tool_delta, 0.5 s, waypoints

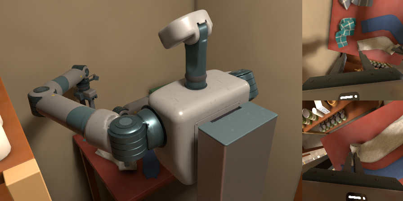R -187 924 984, 1 98 -21, -5 21 98, 8. L -388 769 1200, 0 100 0, 83 0 -56, 52. Base. Camera 980, -4 50 86, 100 7 0

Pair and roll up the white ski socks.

R499523490528500500496 L499500500 B500500500
